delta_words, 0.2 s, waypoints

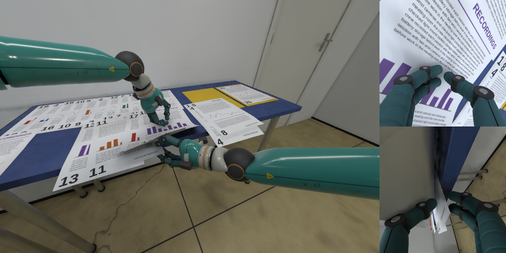R -91 288 289, -85 26 46, 23 97 -11, 18, tips 0 -18 145, 12 17 147, -12 17 147. L -101 273 443, 24 90 36, 48 -43 77, 2, tips 0 10 145, 12 -8 146, -12 -9 146. Base. Head 0 35. Camera 1042, 0 57 82, 100 0 0

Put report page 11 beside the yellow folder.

R left 4 near 3 tipaway 0 close 1t500500500i500500500m500500500 L down 2 tipaway 0 open 4t500500500i500495502m500497501 B500500500
